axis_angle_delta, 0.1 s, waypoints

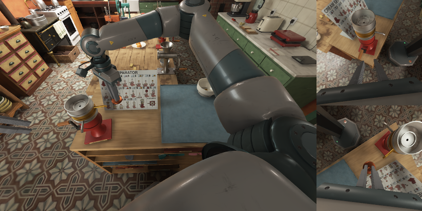R 580 -74 1169, 0 0 -100, 94 34 0, 14. L 649 316 1131, 4 -50 -87, -100 -8 0, 36. Base. Head -32 50. Camera 122 -39 1602, 54 -34 -77, -53 -85 0

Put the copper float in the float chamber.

right position: 4.3 8.5 3.8; rotation: -0.10 -0.99 -0.08 0.5; gripper: 0.0
left position: 0.0 0.0 0.0; rotation: -0.05 -0.81 -0.59 0.2
base: 0.0 0.0 0.0
head: 0.1 0.0
